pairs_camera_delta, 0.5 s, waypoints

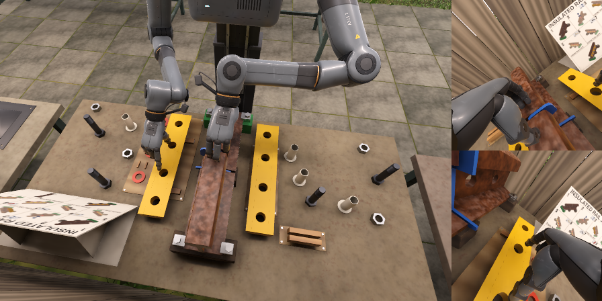R -229 11 823, -1 55 84, -27 81 -53, 66, tips 17 -10 123, 29 101 125, 6 44 75, -13 41 67. L -27 -9 674, -3 56 83, 19 -81 55, 50, tips 17 -8 122, 26 -75 125, 6 -75 125, -13 -41 66. Base. Camera 795, 0 -51 -86

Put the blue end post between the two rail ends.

R: position x=+0 y=+0 z=+0 grip=+1 thumb thumb_x=+0 thumb_y=+0 thumb_z=+0 index index_x=+0 index_y=+2 index_z=+0 middle middle_x=+0 middle_y=+0 middle_z=+1 ring ring_x=+0 ring_y=+0 ring_z=+0 | L: position x=+1 y=-13 z=-20 rotation rx=+0.1 ry=-0.5 rz=+0.4 grip=-6 thumb thumb_x=-1 thumb_y=-9 thumb_z=+1 index index_x=+0 index_y=+0 index_z=+0 middle middle_x=+0 middle_y=+1 middle_z=+0 ring ring_x=+0 ring_y=+0 ring_z=+0 | base forward=+0 left=+0 turn_left=+0.0
